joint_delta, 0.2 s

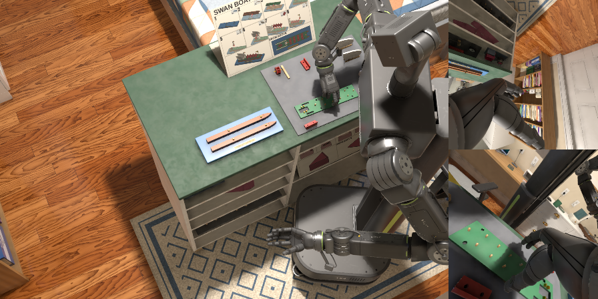R joints 7 81 -72 105 110 -40 -124, 150 -339 57, 0 0 -100, -46 89 0, 71, tips 13 -2 105, 20 82 106, 5 81 105, -8 34 55, -18 33 50. L joints -51 24 9 124 -104 -7 -11, 341 345 222, 88 38 28, -46 52 72, 81, tips 13 10 103, 18 -89 104, 3 -90 105, -11 -90 102, -24 -88 86. Torso joints 914. Base. Camera 423 824 1866, 6 -44 -90, -100 -8 -3

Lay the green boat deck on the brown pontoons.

R496465499455500499483505t500497500i500501500m501503500r500500499l500500500 L500500500500500500500500t500500500i500500500m500500500l500500500 B500500500
